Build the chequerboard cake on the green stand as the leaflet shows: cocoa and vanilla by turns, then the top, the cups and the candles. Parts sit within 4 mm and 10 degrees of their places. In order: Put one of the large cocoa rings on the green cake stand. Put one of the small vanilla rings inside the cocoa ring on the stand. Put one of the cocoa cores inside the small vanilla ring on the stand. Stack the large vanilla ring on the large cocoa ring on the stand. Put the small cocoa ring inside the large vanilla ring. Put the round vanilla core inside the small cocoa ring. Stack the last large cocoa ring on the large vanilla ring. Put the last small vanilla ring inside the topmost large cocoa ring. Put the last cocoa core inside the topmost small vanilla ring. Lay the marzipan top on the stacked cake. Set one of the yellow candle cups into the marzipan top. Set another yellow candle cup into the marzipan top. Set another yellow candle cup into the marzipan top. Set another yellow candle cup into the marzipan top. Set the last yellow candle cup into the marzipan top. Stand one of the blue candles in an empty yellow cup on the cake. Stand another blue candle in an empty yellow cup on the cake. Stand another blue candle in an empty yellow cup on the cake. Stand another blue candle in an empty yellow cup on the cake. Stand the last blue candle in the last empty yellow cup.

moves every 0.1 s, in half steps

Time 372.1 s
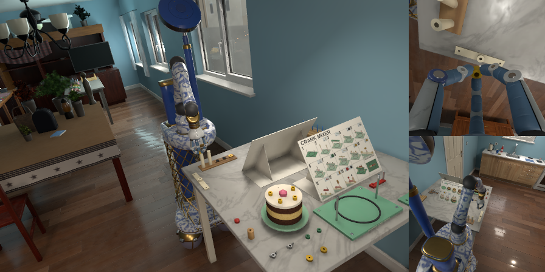C524 R461673585500600501523501403013t500485646i512507646m487506646e446559646

B493450500
B494453501
B494457501
B495462500
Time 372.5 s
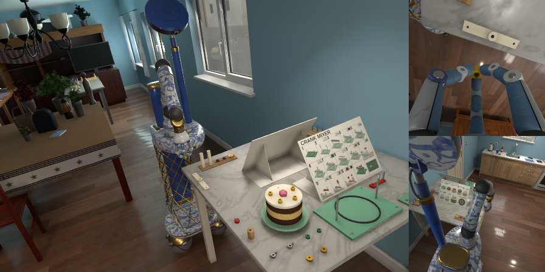C524 R442673579500600501523501403013t500485646i512507646m487506646e426559640

Ri490493494 B496467500
B496472500
B497479500
B498486500
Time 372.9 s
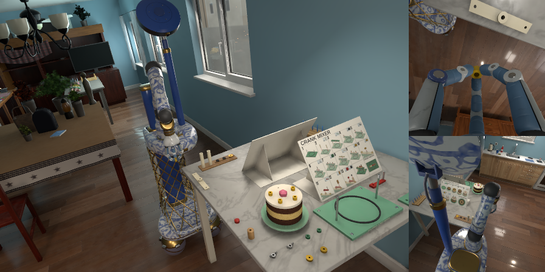C524 R430673575500600501523501403013t500485646i512507646m487506646e415559636

B499492500
hold
hold
hold
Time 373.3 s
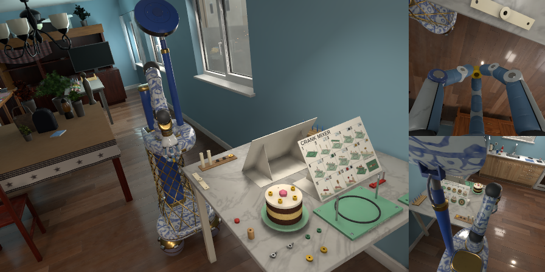C524 R428673574500600501523501403013t500485646i512507646m487506646e413559635

B500499501
B501496505
B503492512
B504488519
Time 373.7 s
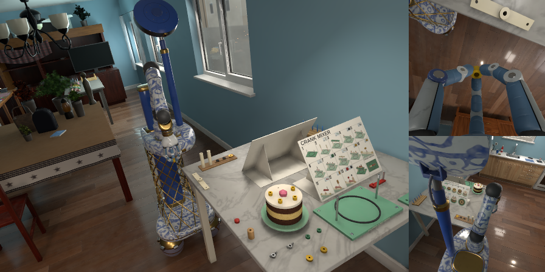C524 R429673574500600501524501403013t500485646i512507646m487506646e412559634

B505483525
B507478532
B508474539
B510470545
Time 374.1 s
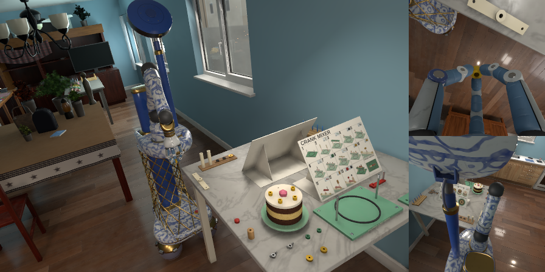C524 R432673570500600501534501406013t500485646i512507646m487506646e410559629

B511465550
B513462555
B514459560
B515455566
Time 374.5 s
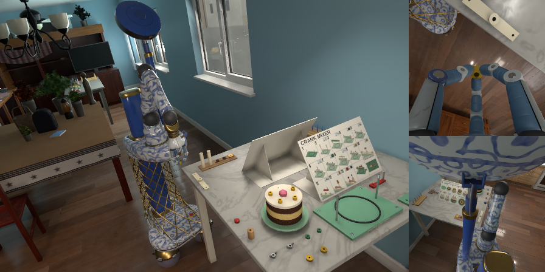C524 R438673565500600500549501413013t500485646i512507646m487506646e407559620

B516453569
Ri491492494m509496496 B518451573
B518449576
B519446580
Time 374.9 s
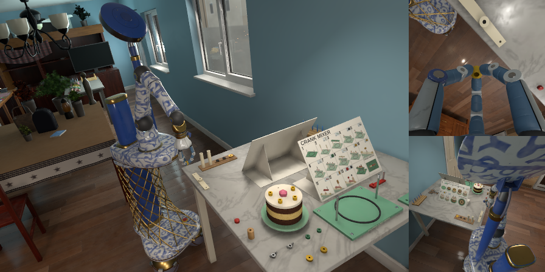C524 R448673561499600500567501425013t500485646i513506646m488506646e405559607

B520445581
B520445582
B521443585
B521444583
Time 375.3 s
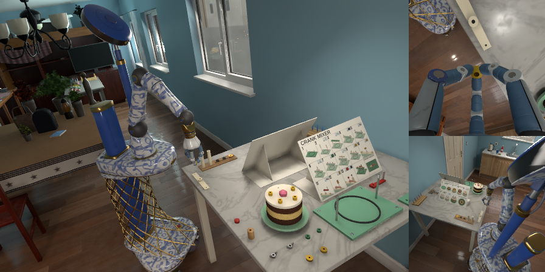C524 R460673558499600500583501444013t500485646i513506646m488506646e407559592

Ri490494494 B521442585
B520443584
B520444582
B520446580
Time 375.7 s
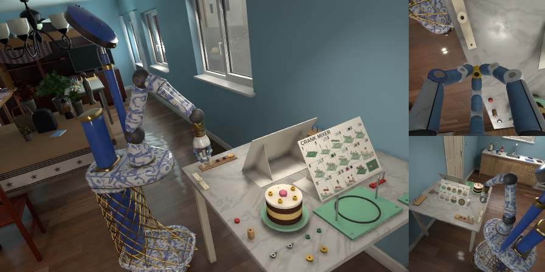C524 R472673558499600500594501467013t500485646i513506646m488506646e412559577

B519448578
B518449575
B517451573
B516453569
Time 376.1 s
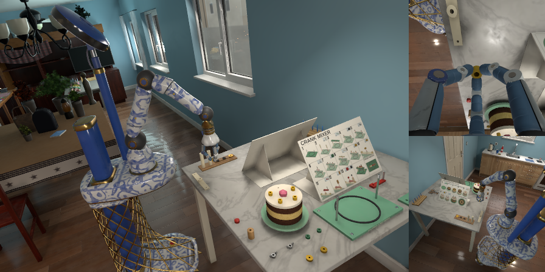C524 R483673561499600500599501490013t500485646i513506646m488506646e420559566

B515456564
B514459560
B513464554
B512466550
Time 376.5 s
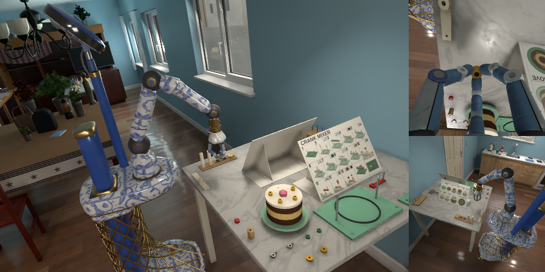C524 R491673565499600500600501508013t500485646i513506646m488506646e429559559

B509471543
B508475537
B507478531
B505483524
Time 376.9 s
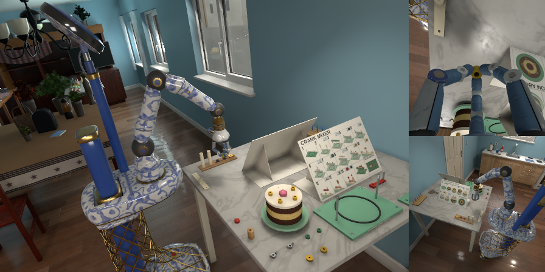C524 R496673568499600500598501520013t500485646i513506646m488507646e435559555

B503488518
B502492512
hold
hold
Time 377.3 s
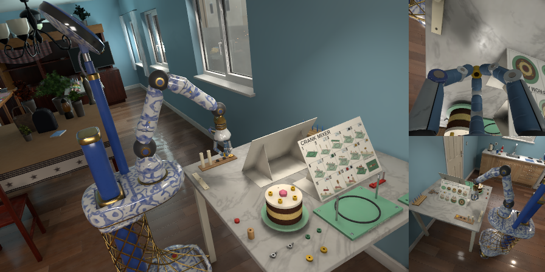C524 R498673569499600500597501523013t500485646i513506646m488507646e436559553

hold
R511498481
R526498459500498500500
R539496436500496500500i490495494m508495495
